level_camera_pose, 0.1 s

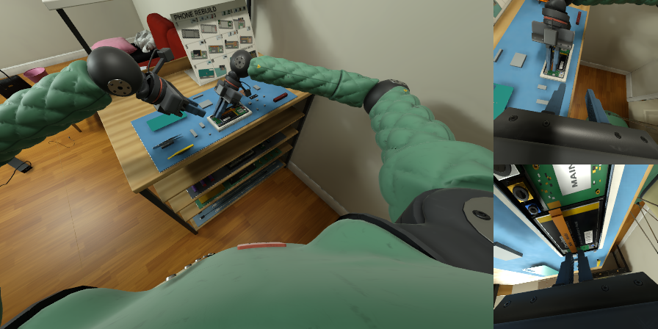R -122 459 555, -51 76 -40, 62 0 -79, 9. L -152 330 425, 53 74 42, 62 0 -78, 38. Base. Camera 505, 0 83 55, 100 0 0
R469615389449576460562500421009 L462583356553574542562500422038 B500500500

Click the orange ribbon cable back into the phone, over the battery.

R470615389449576460562500421007
